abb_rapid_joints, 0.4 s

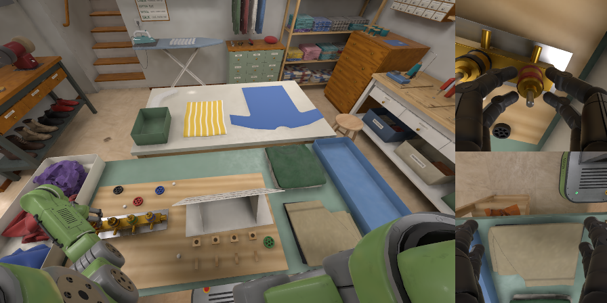R joints 85 -50 86 73 125 141 -50, 106 -496 186, 0 0 -100, 0 100 0, 126, tips 18 -74 147, 18 74 147, -18 74 147, -18 -74 147. L joints 49 16 21 65 135 126 14, 398 561 91, 0 0 -100, -31 95 0, 33, tips 19 24 147, 18 -25 146, -18 -24 146, -18 25 146. Torso joints 827. Base. Camera 109 -7 850, 64 -7 -76, -10 -99 0
T_ROB_R: MoveAbsJ [85.2,-49.9,86.2,73.0,125.5,140.7,-49.7], vmax, fine, tool0;
T_ROB_R: g_MoveTo 126.1;
T_ROB_R: Set_thumb [18.4,-73.8,146.7];
T_ROB_R: Set_index [18.4,73.7,146.7];
T_ROB_R: Set_middle [-18.4,73.7,146.7];
T_ROB_R: Set_ring [-18.4,-73.7,146.7];
T_ROB_L: MoveAbsJ [48.9,15.9,20.7,64.8,135.2,126.5,14.4], vmax, fine, tool0;
T_ROB_L: g_MoveTo 33.0;
T_ROB_L: Set_thumb [18.8,24.5,146.5];
T_ROB_L: Set_index [18.4,-24.5,146.3];
T_ROB_L: Set_middle [-18.4,-24.3,146.1];
T_ROB_L: Set_ring [-18.4,24.6,146.4];
Set_torso [826.9];
Set_base [0.0,0.0,0.0];

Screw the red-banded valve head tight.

T_ROB_R: Set_index [18.4,73.6,146.7];
T_ROB_R: Set_middle [-18.4,73.6,146.7];
T_ROB_R: Set_ring [-18.4,-73.6,146.7];
T_ROB_L: MoveAbsJ [48.9,18.4,15.6,68.0,134.3,127.9,68.2], vmax, fine, tool0;
T_ROB_L: g_MoveTo 33.1;
T_ROB_L: Set_thumb [18.8,24.4,146.5];
T_ROB_L: Set_index [18.4,-24.3,146.5];
T_ROB_L: Set_middle [-18.4,-25.2,146.8];
T_ROB_L: Set_ring [-18.4,24.5,146.4];
